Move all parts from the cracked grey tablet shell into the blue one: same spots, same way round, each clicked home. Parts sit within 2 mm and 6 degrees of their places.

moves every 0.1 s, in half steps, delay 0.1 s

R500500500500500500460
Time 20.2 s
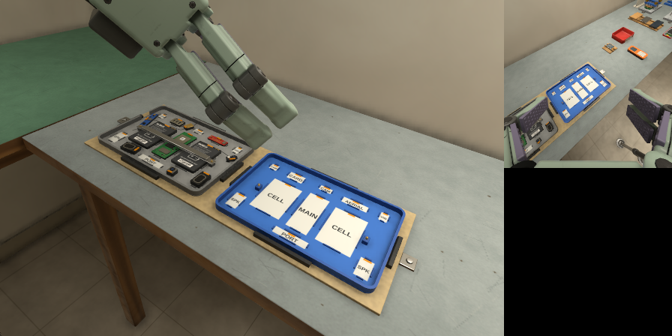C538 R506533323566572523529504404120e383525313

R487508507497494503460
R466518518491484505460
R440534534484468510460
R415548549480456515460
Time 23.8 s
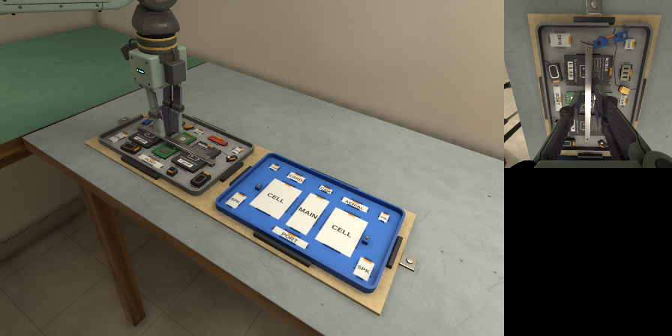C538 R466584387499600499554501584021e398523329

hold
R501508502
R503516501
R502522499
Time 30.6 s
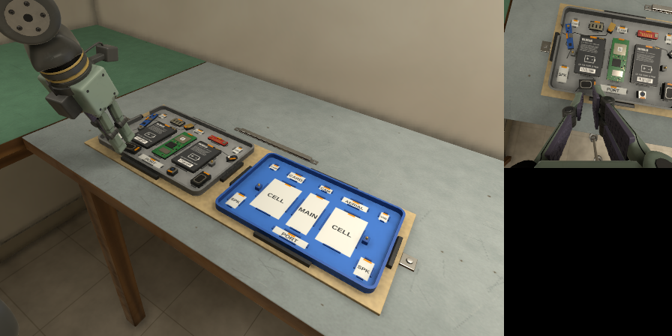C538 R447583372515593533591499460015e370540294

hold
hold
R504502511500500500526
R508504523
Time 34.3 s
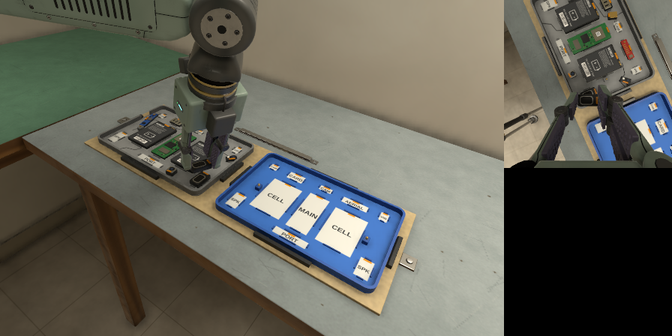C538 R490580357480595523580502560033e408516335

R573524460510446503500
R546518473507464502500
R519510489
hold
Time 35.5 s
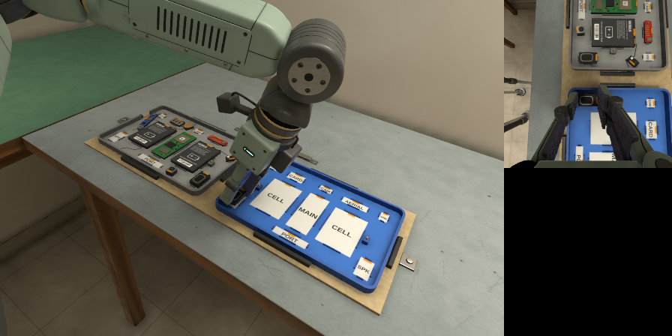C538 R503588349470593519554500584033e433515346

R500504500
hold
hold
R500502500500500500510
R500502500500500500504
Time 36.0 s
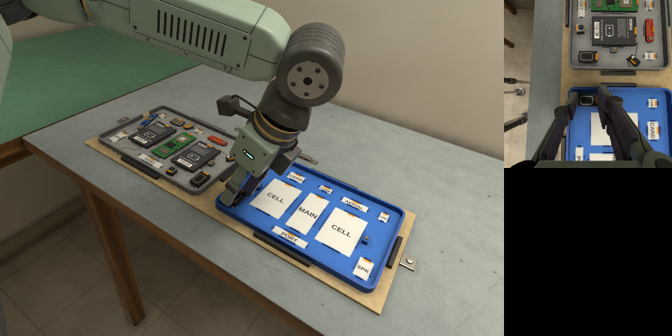C538 R503588349470593519554500584033e433515346

hold
hold
R500496500
R500488500
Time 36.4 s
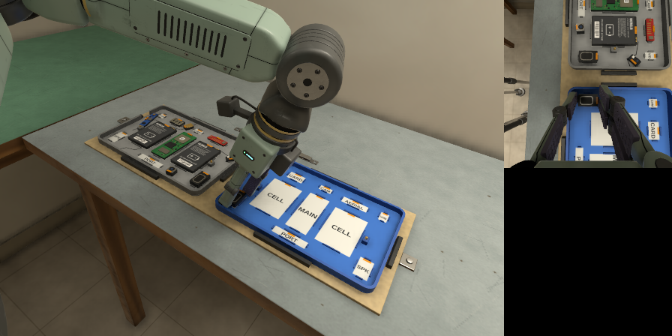C538 R503589349470593519554500584037e433515346

R500488500495500491500
R504494499483500474500
R505500496476500462500
R506500498475500458500
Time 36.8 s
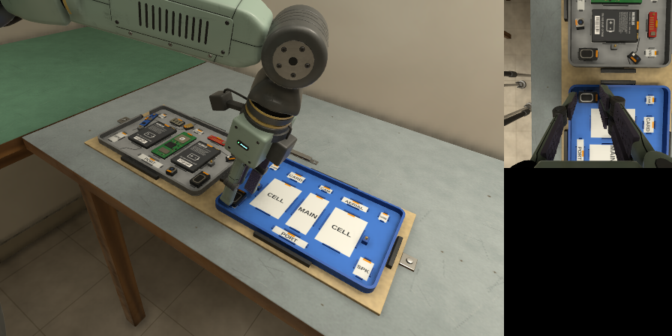C538 R504587349485598509554500584037e423520344

R504504499480500467500
R502512499490500484500
R502514499
hold
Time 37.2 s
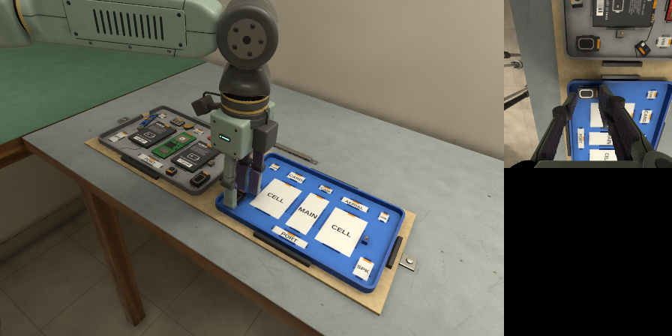C538 R504588348500600500554500584037e414527343

hold
hold
R498500501500500500485
hold
hold
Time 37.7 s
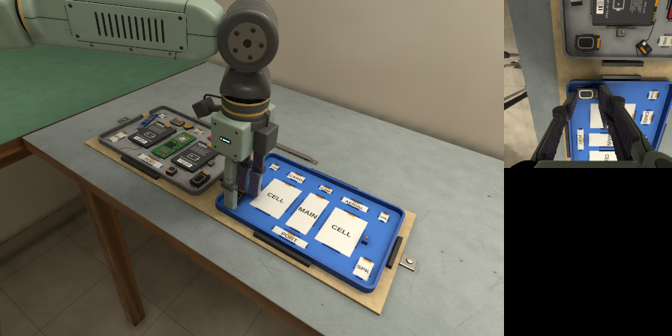C538 R504589348500600500554500584036e414528343

hold
hold
hold
R500504500
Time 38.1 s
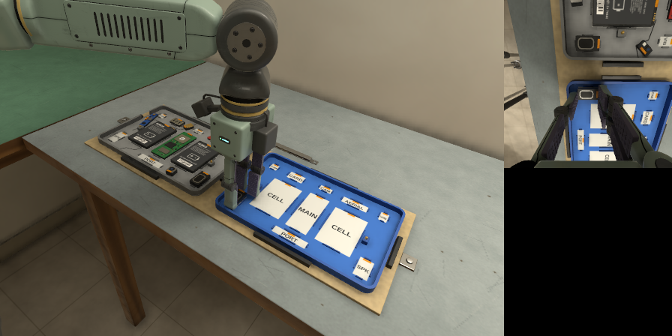C538 R504589348500600500554500584033e414528343

R502512499e499512504
R502518499
R500524500
R500528500
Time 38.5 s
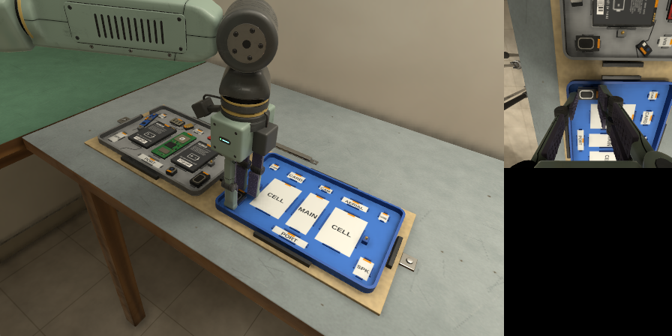C538 R504589348500600501554499584033e414529343

hold
R502518499
R502504499
R502496499
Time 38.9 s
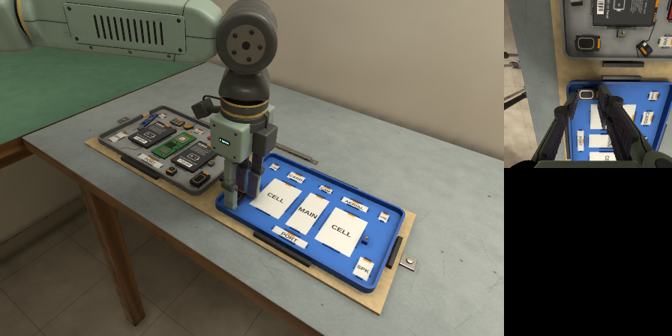C538 R504589348500600501554499584033e414529343

R500494500
hold
hold
hold
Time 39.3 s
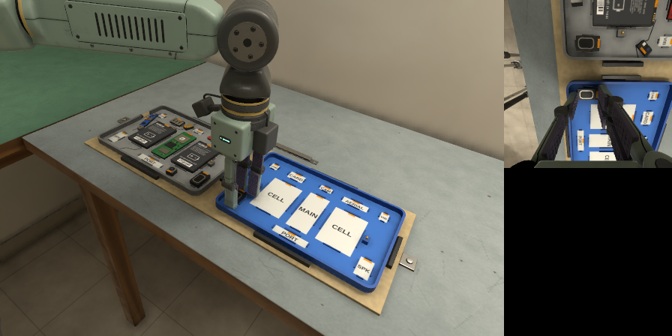C538 R504589348500600500554500584033e414528343

R500502500
R500504500
R500504500
hold
hold
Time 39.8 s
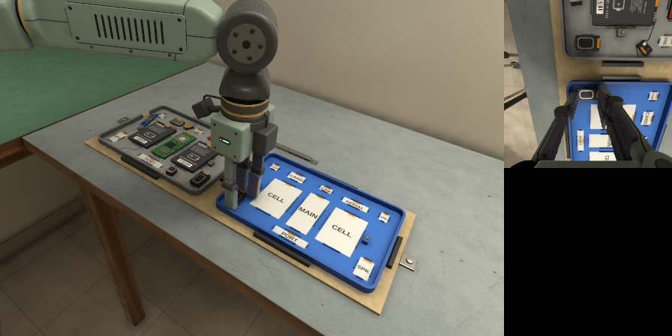C538 R504589348500600501554499584033e414529343

R500500500498500501510
R500500500498500501504
hold
hold
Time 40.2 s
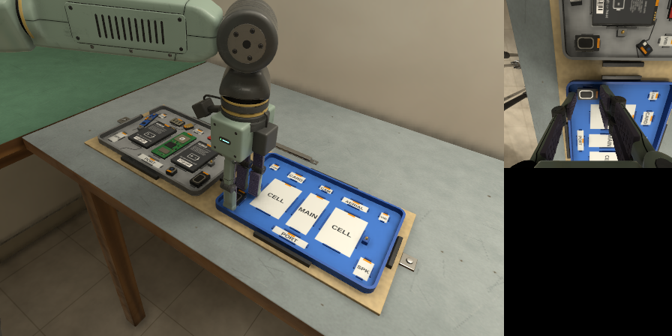C538 R504589348500600500554500584038e414529343

R500498500
R500482500
R498466501
R487466507501500502500
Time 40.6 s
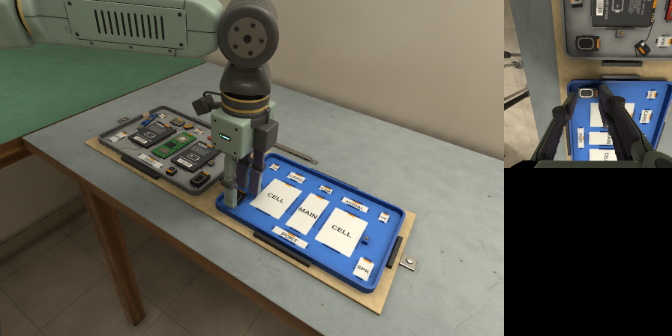C538 R504587348500600500554500584037e414528343

R472478516504500505500
R445488536508500510500
R422494551510500516500e461492473
R427506547507500514500
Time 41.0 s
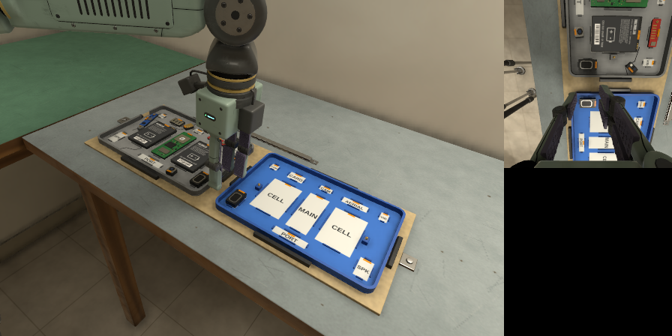C538 R496582354495600504554500584037e411524340

R445518536506500511500
R472514518
R489506506
hold
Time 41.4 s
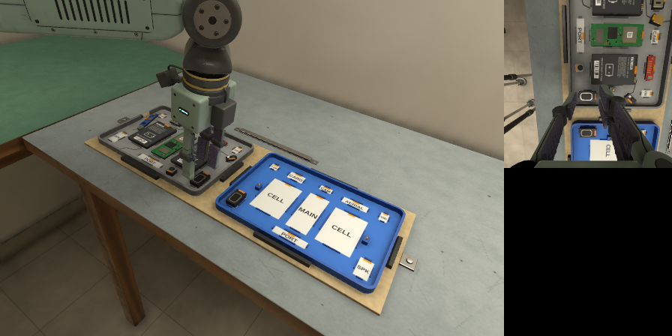C538 R486585360489599507554500584037e405525336

hold
R500508500501502502500
R500516500
R500520500
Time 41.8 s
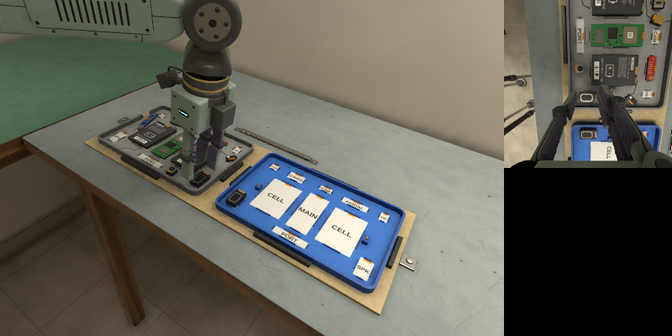C538 R486586360488599507555500584037e405525336

R500520500
R500514500
hold
hold
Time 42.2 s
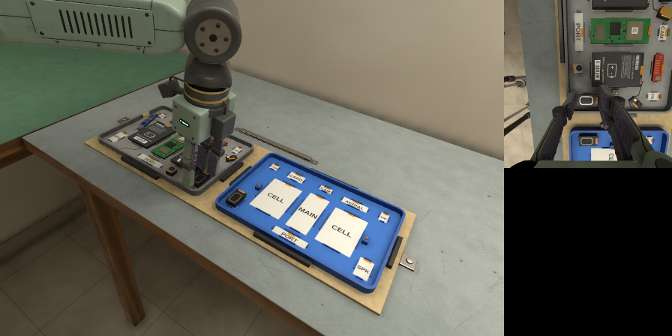C538 R486589360488599507555500584037e405526337

hold
R500500500500500500485
hold
hold
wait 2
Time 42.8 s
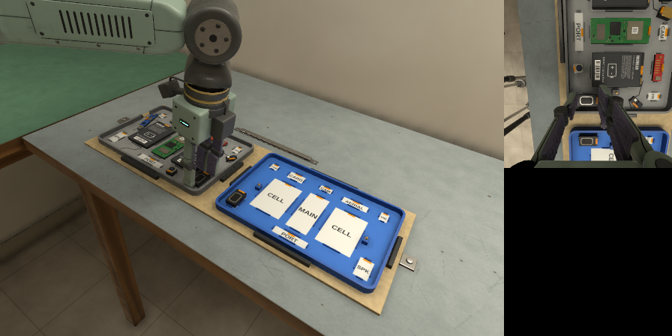C538 R486589360488599508555500584033e405526337

hold
R500490500
R500472500
R507464495
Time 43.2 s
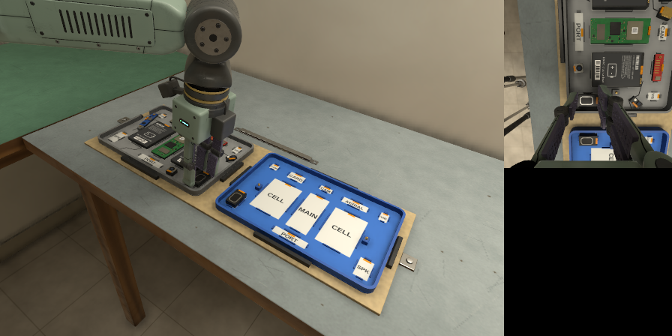C538 R486588360488599508555500584033e405526337

R519472487
R543482472
R575480453
R597482438e586478540
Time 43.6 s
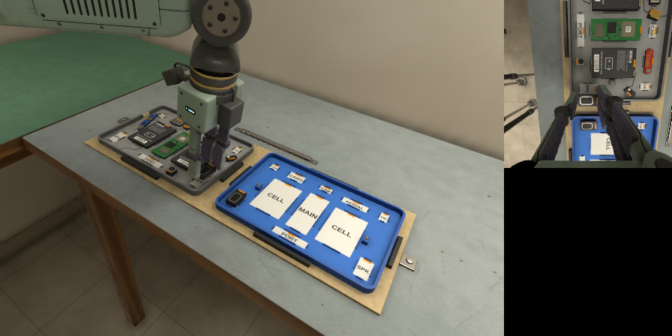C538 R490582357488599508555500584033e408522338

R604486434e597480540
R602492435e601482534
R602496435e607482528
R600504435e609486521
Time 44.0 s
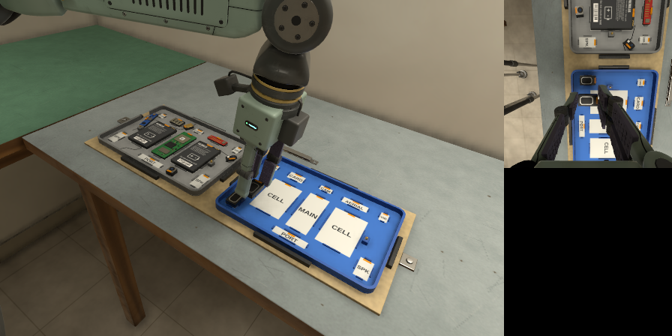C538 R512579344488599508555500584033e429517346

R604508434e613490515
R602512435499498498500e615496508
R600516435e615502502
R591520440e606496493
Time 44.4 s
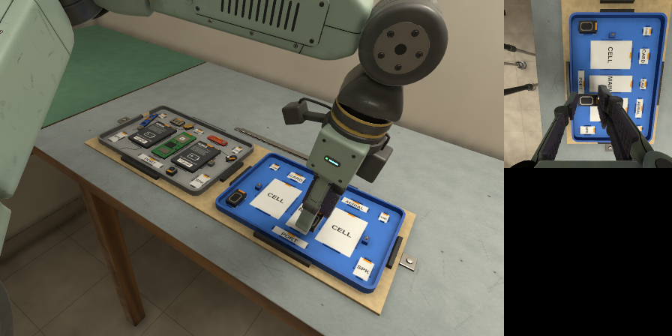C538 R533581330487599508554501584033e454515349

R568522457e577474479
R544518474e547468477
R518508490e517482488
hold
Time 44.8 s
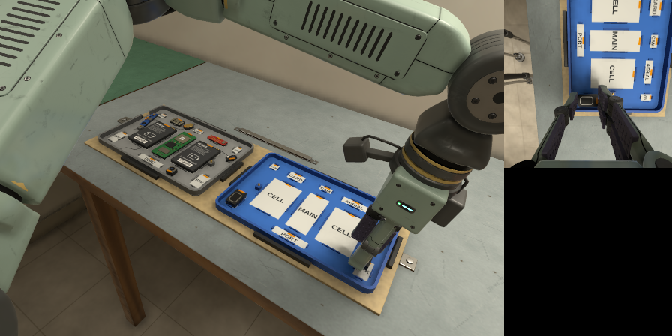C538 R549585320488599508554500584033e472511346

hold
hold
hold
R500506500
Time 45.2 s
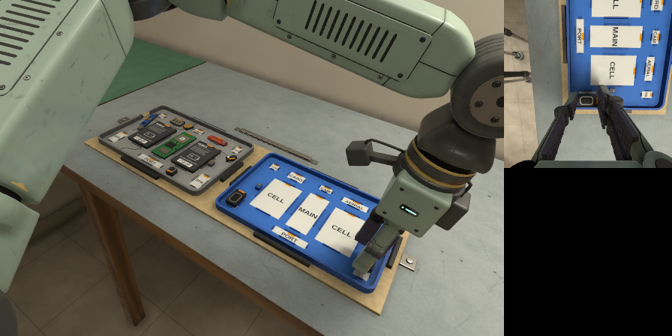C538 R549585319488599507554500584033e472510345

R499512498e501494497
R499516498e502492495
R500518500e502494495
R500518500e503496497
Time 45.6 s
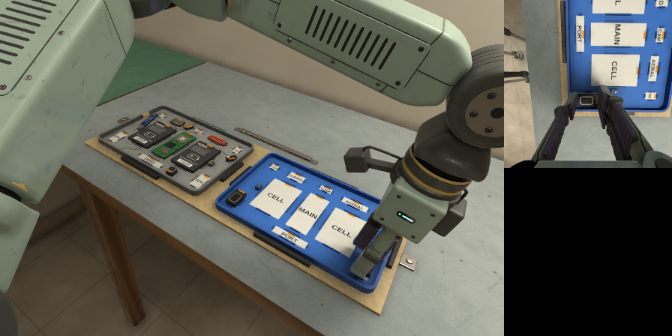C538 R549588319488599507554500584033e473509345

R500518500e503494497
R500520500e504498499
R500526500e504502501
hold
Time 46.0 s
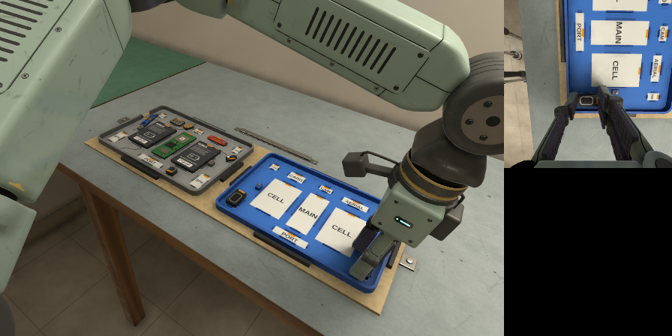C538 R549589319489599508554500584033e473508344

hold
R500512500
R500500500e496514508
R500496500e496514508
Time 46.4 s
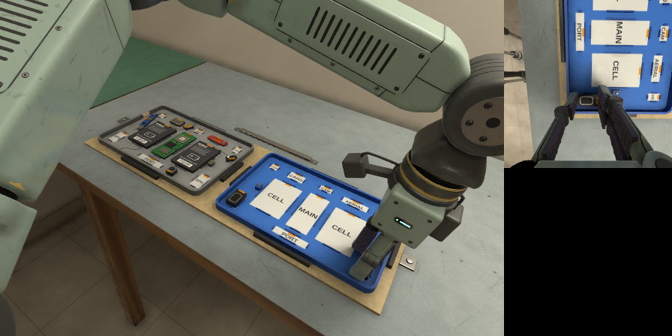C538 R549589319488599508554500584033e473507343

R498494501e498508505
R500494500
hold
hold
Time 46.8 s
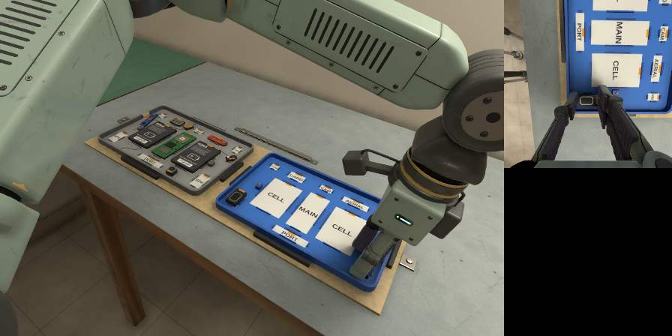C538 R549588319488599507554500584033e473509345

hold
R500502500
R500506500
hold
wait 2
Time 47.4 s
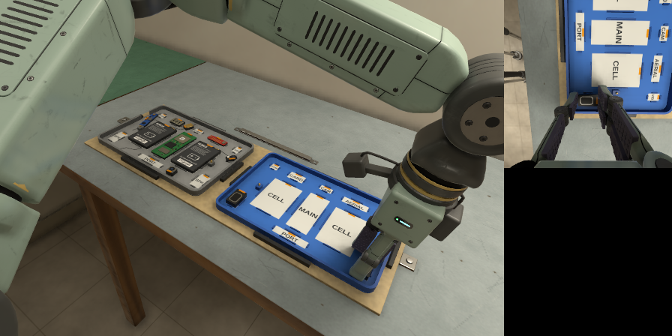C538 R549589319488599508554500584033e473509345

R500500500500500500510
R500500500500500500504
hold
hold
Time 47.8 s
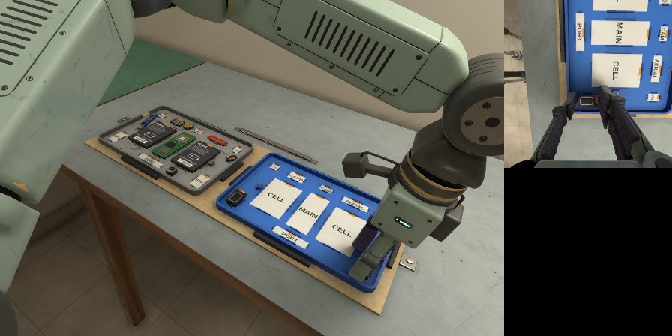C538 R549589319489599508554499584037e473509345

R499490498
R499472498e494502502
R493466505500504500500e484514510
R479474514498512501500e473530520
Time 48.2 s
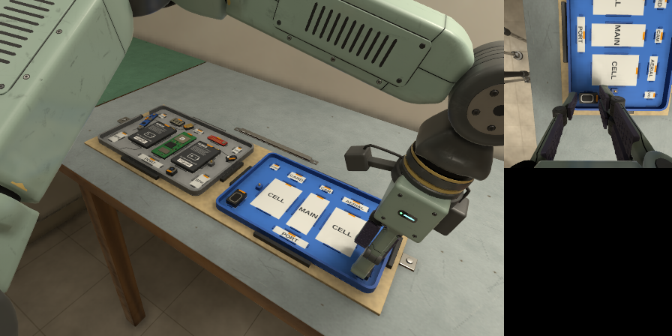C538 R549585319489599508555500584037e472510345

R455482529497526499500e443532524
R423480546497542499500e401522520
R402480560497552499500e375520512
R397484564497558499500e366528505
